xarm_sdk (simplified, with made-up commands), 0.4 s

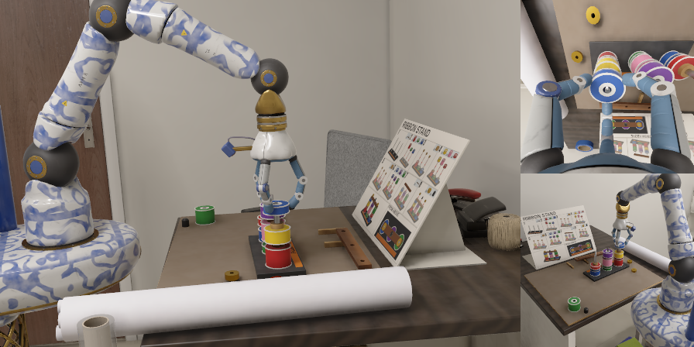R 480 -220 158, 0 0 -100, 72 70 0, 49, tips 0 -33 146, 28 16 146, -28 16 146. Base. Camera 68 -1286 449, 33 92 -20, 94 -35 -5
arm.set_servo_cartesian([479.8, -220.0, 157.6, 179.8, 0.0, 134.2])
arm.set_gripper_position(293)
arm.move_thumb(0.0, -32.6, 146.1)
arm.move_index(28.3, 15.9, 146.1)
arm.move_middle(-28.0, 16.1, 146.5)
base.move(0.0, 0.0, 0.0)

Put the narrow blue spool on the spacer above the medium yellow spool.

arm.set_servo_cartesian([480.0, -220.1, 150.6, 179.8, 0.1, 134.2])
arm.set_gripper_position(205)
arm.move_thumb(0.0, -22.3, 143.3)
arm.move_index(13.3, 8.9, 141.1)
arm.move_middle(-13.0, 7.1, 140.5)
base.move(0.1, 0.1, 0.0)
